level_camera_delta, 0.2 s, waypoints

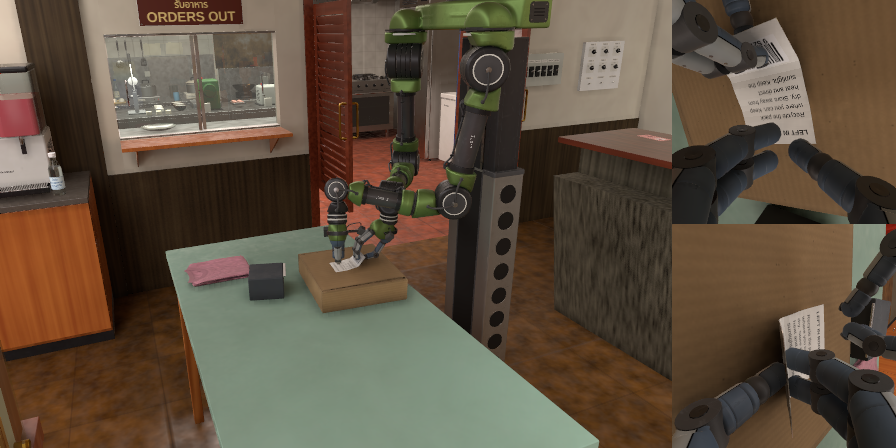R 63 706 1624, -68 70 -21, -67 -71 -20, 0, tips 0 -5 145, 12 8 146, -12 8 146. L -7 685 1573, 1 91 42, -1 42 -91, 6, tips 0 12 146, 12 -11 147, -12 -11 147. Base. Camera 805, -1 34 94, 100 2 0

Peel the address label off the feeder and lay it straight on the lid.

Rt500507497i500491496m500492496 L500504507500500500499t500500500i500500500m500500500
